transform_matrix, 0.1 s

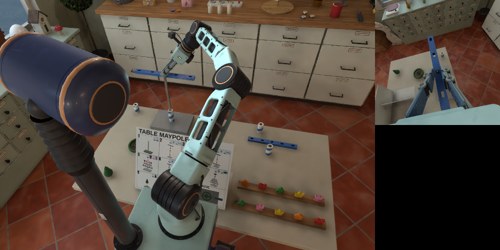R 643 270 355, 0 64 -77, 100 1 1, 22. Base. Camera -292 -184 1065, 64 26 -72, 29 -95 -8
matrix: -0.012 1.000 0.003 0.643 0.765 0.007 0.644 0.270 0.644 0.010 -0.765 0.355; gripper: 0.022
base: 0.000 0.000 0.000

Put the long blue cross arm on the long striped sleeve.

matrix: -0.012 1.000 0.003 0.643 0.766 0.007 0.643 0.270 0.643 0.010 -0.766 0.336; gripper: 0.000
